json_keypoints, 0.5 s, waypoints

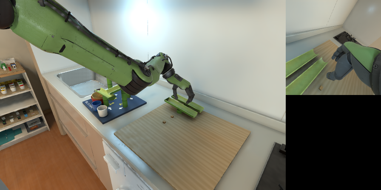R 398 -634 137, 3 -12 -99, -54 -84 8, 49, tips 15 15 124, 21 79 125, 4 79 125, -12 80 121. Base. Camera -275 -431 532, 88 0 -48, -2 -100 -3
{"arm": {"points": [395.2, -620.6, 256.1, 417.2, -605.6, 134.1, 379.6, -663.4, 139.8], "thumb": [15.1, 15.1, 124.4], "index": [20.8, 78.9, 125.5], "middle": [3.9, 79.4, 125.1], "ring": [-12.2, 80.3, 121.2]}, "base": [0.0, 0.0, 0.000]}

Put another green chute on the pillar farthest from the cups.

{"arm": {"points": [439.3, -630.3, 234.3, 425.0, -602.1, 113.4, 424.0, -671.3, 117.3], "thumb": [15.3, 14.8, 124.4], "index": [21.5, 78.8, 125.4], "middle": [3.9, 79.5, 125.9], "ring": [-12.2, 80.1, 121.1]}, "base": [0.1, 0.0, 0.000]}
